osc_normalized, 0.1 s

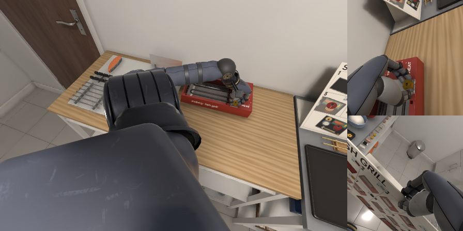R 416 -375 334, -16 14 -98, 73 -65 -21, 0, tips 16 39 125, 22 53 125, 5 50 126, -13 47 122, -27 50 109. L 481 413 84, -1 1 -100, -99 11 1, 18, tips 14 -30 124, 24 -62 125, 6 -64 125, -10 -41 58, -22 -41 52. Base. Head 73 56. Camera 71 68 646, 17 53 -83, 95 -30 0

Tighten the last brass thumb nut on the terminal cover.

[0.000, 0.000, 0.000, 0.000, 0.000, 0.000, 1.00, 0.000, 0.000, 0.000, 0.000, 0.000, 0.000, 0.000, 0.000, 0.000, 0.000, 0.000, 0.000, 0.000, 0.000, 0.000, 0.001, 0.002, 0.000, 0.000, 0.004, -0.279, 0.94, 0.000, 0.000, 0.000, 0.000, 0.000, 0.000, 0.000, 0.000, 0.000, 0.000, -0.005, -0.008, 0.000, 0.000, 0.000, 0.000, 0.000, 0.000, 0.000, 0.000]
